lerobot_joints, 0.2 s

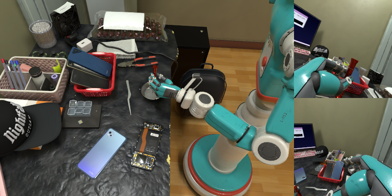R joints 84 44 -37 91 -89 71 -128, 422 -95 344, -5 79 -61, 99 10 5, 63, tips 10 -8 81, 14 69 82, 3 70 83, -8 70 80, -19 69 68. L joints 0 30 -17 113 110 14 -10, 391 123 127, 69 -73 -6, -71 -65 -28, 6, tips 13 -26 81, 13 -43 84, 2 -40 83, -8 -38 80, -14 -26 40. Torso joints 298. Camera 300 585 632, 15 -59 -80, -96 -27 2
{"right_j1.pos": 83.9, "right_j2.pos": 44.3, "right_j3.pos": -37.3, "right_j4.pos": 90.6, "right_j5.pos": -88.9, "right_j6.pos": 71.4, "right_j7.pos": -128.1, "right_grip.pos": 100, "right_thumb_x.pos": 9.8, "right_thumb_y.pos": -7.6, "right_thumb_z.pos": 81.3, "right_index_x.pos": 13.9, "right_index_y.pos": 69.4, "right_index_z.pos": 82.1, "right_middle_x.pos": 2.6, "right_middle_y.pos": 69.8, "right_middle_z.pos": 82.7, "right_ring_x.pos": -8.3, "right_ring_y.pos": 70.1, "right_ring_z.pos": 80.3, "right_little_x.pos": -18.6, "right_little_y.pos": 68.6, "right_little_z.pos": 67.6, "left_j1.pos": 0.0, "left_j2.pos": 30.2, "left_j3.pos": -17.0, "left_j4.pos": 112.6, "left_j5.pos": 110.0, "left_j6.pos": 14.3, "left_j7.pos": -10.2, "left_grip.pos": 9, "left_thumb_x.pos": 12.7, "left_thumb_y.pos": -25.7, "left_thumb_z.pos": 81.1, "left_index_x.pos": 13.3, "left_index_y.pos": -42.5, "left_index_z.pos": 84.2, "left_middle_x.pos": 2.4, "left_middle_y.pos": -40.5, "left_middle_z.pos": 83.4, "left_ring_x.pos": -8.5, "left_ring_y.pos": -38.4, "left_ring_z.pos": 80.4, "left_little_x.pos": -14.3, "left_little_y.pos": -25.8, "left_little_z.pos": 39.8, "t1.pos": 298.3}

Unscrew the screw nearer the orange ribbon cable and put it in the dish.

{"right_j1.pos": 83.9, "right_j2.pos": 44.3, "right_j3.pos": -37.3, "right_j4.pos": 90.6, "right_j5.pos": -88.9, "right_j6.pos": 71.4, "right_j7.pos": -128.1, "right_grip.pos": 100, "right_thumb_x.pos": 9.8, "right_thumb_y.pos": -7.6, "right_thumb_z.pos": 81.3, "right_index_x.pos": 13.9, "right_index_y.pos": 69.4, "right_index_z.pos": 82.1, "right_middle_x.pos": 2.6, "right_middle_y.pos": 69.8, "right_middle_z.pos": 82.7, "right_ring_x.pos": -8.3, "right_ring_y.pos": 70.0, "right_ring_z.pos": 80.3, "right_little_x.pos": -18.6, "right_little_y.pos": 68.6, "right_little_z.pos": 67.6, "left_j1.pos": -0.3, "left_j2.pos": 29.9, "left_j3.pos": -17.1, "left_j4.pos": 112.7, "left_j5.pos": 109.9, "left_j6.pos": 15.1, "left_j7.pos": -10.6, "left_grip.pos": 0, "left_thumb_x.pos": 11.1, "left_thumb_y.pos": -39.0, "left_thumb_z.pos": 75.2, "left_index_x.pos": 13.1, "left_index_y.pos": -31.5, "left_index_z.pos": 80.8, "left_middle_x.pos": 2.8, "left_middle_y.pos": -35.0, "left_middle_z.pos": 81.1, "left_ring_x.pos": -8.3, "left_ring_y.pos": -37.6, "left_ring_z.pos": 80.2, "left_little_x.pos": -13.5, "left_little_y.pos": -25.9, "left_little_z.pos": 39.5, "t1.pos": 298.3}
